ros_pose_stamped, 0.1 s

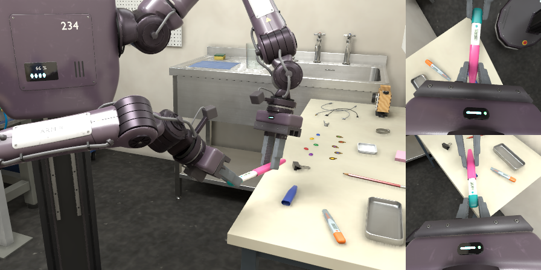R 364 317 103, -2 76 -65, 98 15 14, 21. L 345 433 112, 17 -28 -95, -98 -15 -14, 22. Camera 1030 -78 477, -85 41 -33, 44 90 1
right_pose: {position: {x: 0.3644, y: 0.3170, z: 0.1031}, orientation: {x: -0.571, y: -0.708, z: -0.316, w: 0.271}}
right_gripper: {position: 0.0214}
left_pose: {position: {x: 0.3451, y: 0.4328, z: 0.1124}, orientation: {x: 0.740, y: -0.652, z: 0.159, w: 0.047}}
left_gripper: {position: 0.0218}

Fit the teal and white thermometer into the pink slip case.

right_pose: {position: {x: 0.3625, y: 0.3262, z: 0.1043}, orientation: {x: -0.570, y: -0.707, z: -0.318, w: 0.273}}
right_gripper: {position: 0.0136}
left_pose: {position: {x: 0.3452, y: 0.4290, z: 0.1122}, orientation: {x: 0.738, y: -0.653, z: 0.163, w: 0.051}}
left_gripper: {position: 0.0144}
